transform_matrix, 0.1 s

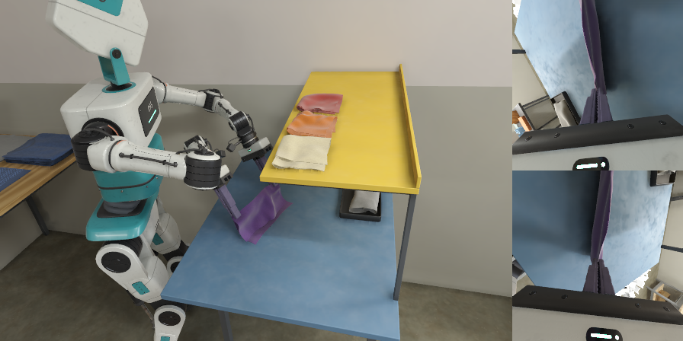R 383 -138 93, 41 -32 -85, 66 -54 52, 2. L 520 31 93, 41 -32 -85, -67 53 -52, 3. Base. Camera 497 -1097 841, -3 85 -52, 100 -2 -9
right matrix: 0.629 0.663 0.406 0.383 0.777 -0.539 -0.325 -0.138 0.004 0.520 -0.854 0.093; gripper: 0.002
left matrix: -0.623 -0.667 0.409 0.520 -0.782 0.533 -0.322 0.031 -0.003 -0.521 -0.854 0.093; gripper: 0.003
base: 0.000 0.000 0.000

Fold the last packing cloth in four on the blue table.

right matrix: 0.629 0.671 0.392 0.369 0.777 -0.542 -0.319 -0.127 -0.002 0.506 -0.863 0.076; gripper: 0.000
left matrix: -0.630 -0.671 0.392 0.506 -0.777 0.542 -0.320 0.043 0.002 -0.506 -0.862 0.076; gripper: 0.000
